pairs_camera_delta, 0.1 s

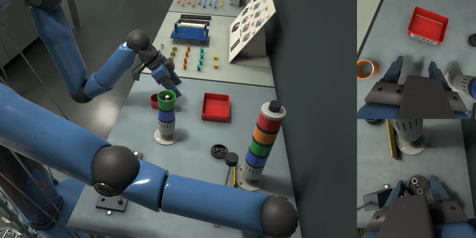R 193 250 703, 5 30 95, 99 11 -8, 66. L -6 -117 985, 56 60 57, -1 69 -73, 68. Base. Camera 1503, 2 -72 -69

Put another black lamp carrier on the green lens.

R: position x=+0 y=+0 z=+0 grip=-15 | L: position x=+0 y=+0 z=+0 | base forward=+0 left=+0 turn_left=+0.0
